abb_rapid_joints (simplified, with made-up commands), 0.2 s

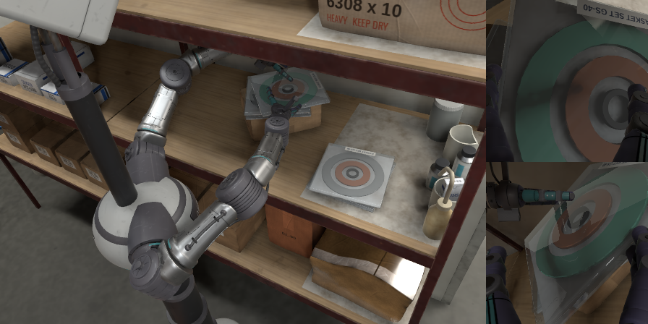R joints 116 -13 64 56 43 -8 31, 426 228 1350, 39 91 -14, 72 -39 -58, 83, tips 0 -50 96, 8 49 97, -8 47 97. L joints 140 46 31 52 -32 -56 74, 480 369 1337, 68 -20 -70, -9 -98 19, 83, tips 0 50 96, 8 -49 97, -8 -52 95. Torso joints 518. Camera 172 -671 2033, 9 71 -70, 97 -23 -11
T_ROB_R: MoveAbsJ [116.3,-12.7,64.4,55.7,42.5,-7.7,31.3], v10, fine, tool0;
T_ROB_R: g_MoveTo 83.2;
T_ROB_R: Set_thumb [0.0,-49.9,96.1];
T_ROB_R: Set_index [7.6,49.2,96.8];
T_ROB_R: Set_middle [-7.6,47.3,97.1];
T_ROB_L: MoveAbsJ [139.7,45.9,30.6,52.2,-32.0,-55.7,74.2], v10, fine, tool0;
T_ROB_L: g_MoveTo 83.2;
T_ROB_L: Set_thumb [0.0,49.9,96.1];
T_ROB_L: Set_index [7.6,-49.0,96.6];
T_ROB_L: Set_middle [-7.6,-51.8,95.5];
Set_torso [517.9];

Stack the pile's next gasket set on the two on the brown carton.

T_ROB_R: MoveAbsJ [108.2,-19.7,74.7,49.4,39.7,-3.5,23.9], v300, fine, tool0;
T_ROB_R: g_MoveTo 71.9;
T_ROB_R: Set_thumb [0.0,-49.8,96.1];
T_ROB_R: Set_index [7.6,49.0,96.9];
T_ROB_R: Set_middle [-7.6,15.8,100.7];
T_ROB_L: MoveAbsJ [132.6,46.8,34.4,37.7,-28.1,-64.3,61.1], v300, fine, tool0;
T_ROB_L: g_MoveTo 73.9;
T_ROB_L: Set_thumb [0.0,50.0,96.0];
T_ROB_L: Set_index [7.6,-49.5,96.4];
T_ROB_L: Set_middle [-7.6,-15.8,100.5];
